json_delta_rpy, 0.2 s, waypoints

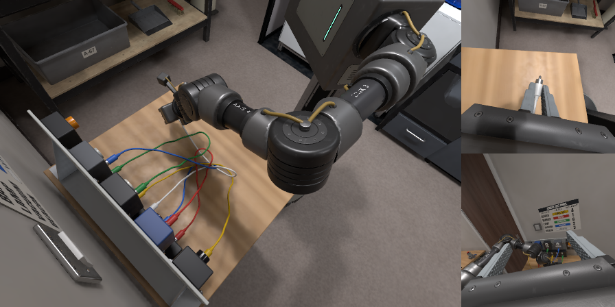R 410 -42 544, 57 82 -7, 81 -58 -8, 110. L 558 105 68, 18 -55 -82, -93 -36 4, 14. Base. Camera 592 605 699, -23 -45 -86, -96 23 14

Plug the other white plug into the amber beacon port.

{"right": {"position": {"x": 0.1, "y": -0.9, "z": -0.1}}, "left": {"position": {"x": 26.8, "y": 6.6, "z": 26.3}, "rotation": {"roll": 5.8, "pitch": 3.2, "yaw": 18.6}, "grip": 0.00}}
